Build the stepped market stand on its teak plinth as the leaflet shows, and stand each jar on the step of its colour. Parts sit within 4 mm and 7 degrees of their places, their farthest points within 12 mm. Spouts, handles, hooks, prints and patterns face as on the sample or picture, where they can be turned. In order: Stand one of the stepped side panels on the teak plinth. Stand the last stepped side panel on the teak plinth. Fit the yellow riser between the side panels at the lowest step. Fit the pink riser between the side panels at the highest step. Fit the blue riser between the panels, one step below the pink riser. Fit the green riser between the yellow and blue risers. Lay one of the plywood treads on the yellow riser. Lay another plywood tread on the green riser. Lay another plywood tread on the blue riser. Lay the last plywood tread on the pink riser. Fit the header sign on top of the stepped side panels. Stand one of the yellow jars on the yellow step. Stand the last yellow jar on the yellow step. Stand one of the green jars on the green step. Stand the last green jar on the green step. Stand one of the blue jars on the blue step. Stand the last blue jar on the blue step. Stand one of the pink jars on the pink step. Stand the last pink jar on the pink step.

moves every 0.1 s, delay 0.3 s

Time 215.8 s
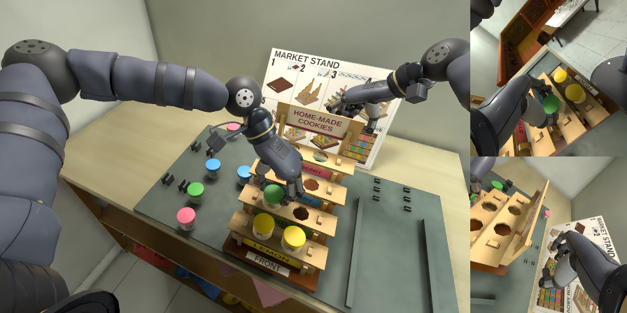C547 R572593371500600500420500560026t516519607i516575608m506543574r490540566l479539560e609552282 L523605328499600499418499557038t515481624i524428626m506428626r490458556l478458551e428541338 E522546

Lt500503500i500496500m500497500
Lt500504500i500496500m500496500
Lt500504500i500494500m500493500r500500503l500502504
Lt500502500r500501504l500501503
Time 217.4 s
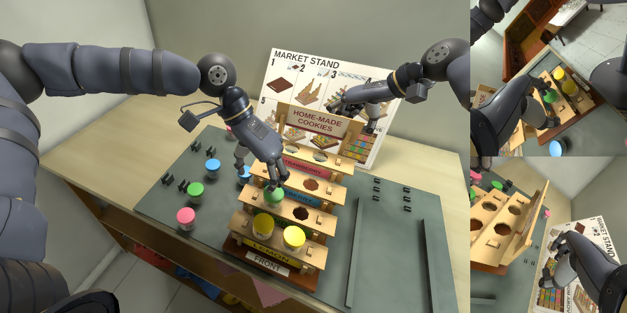C547 R572593371500600500420500560026t516519607i516575608m506543574r490540566l479539560e609552282 L508597334499600500413500550059t515490625i524417626m506416626r490459566l479461559e412540331 E522546

L461523516501490500500
L462526515501490500500
L465527515500491500500
L470527513500494500500
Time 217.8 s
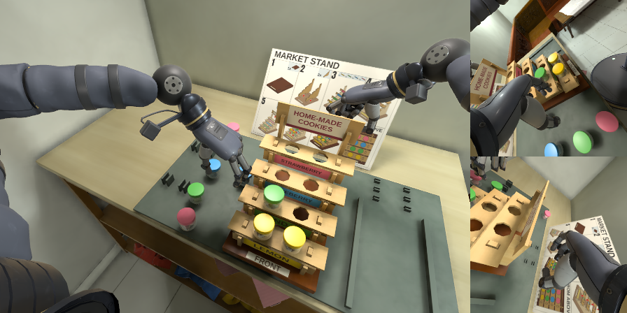C547 R572593371500600500420500560026t516519607i516575608m506543574r490540566l479539560e609552282 L488607342500600500406500533059t515490625i524417626m506416626r490459566l479461559e397545321 E522546

L476525511500497500500
L484521508
L492516504
L497511501
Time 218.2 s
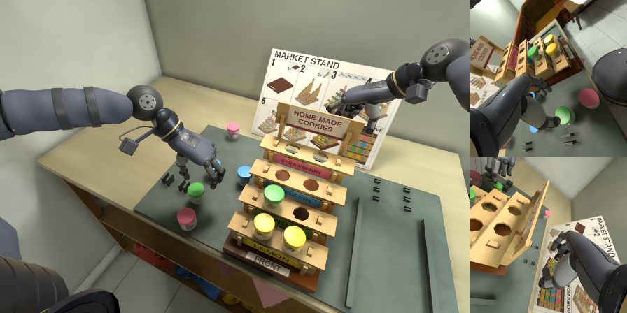C547 R572593371500600500420500560026t516519607i516575608m506543574r490540566l479539560e609552282 L477617346501600500403501526059t515490625i524417626m506416626r490459566l479461559e390550314 E522546

hold
hold
hold
hold
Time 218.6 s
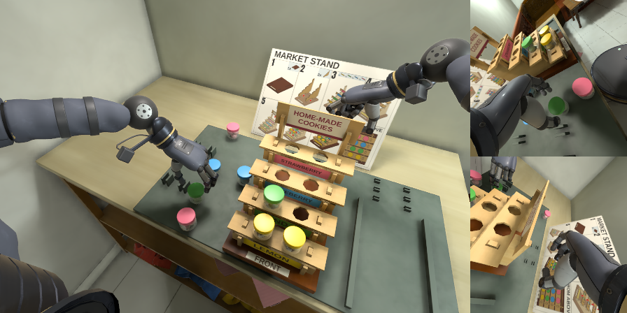C547 R572593371500600500420500560026t516519607i516575608m506543574r490540566l479539560e609552282 L474622347500600500403500526059t515490625i524417626m506416626r490459566l479461559e389552314 E522546

L501504500500499501500
L501508500
L500510500
L500510500
L500509500
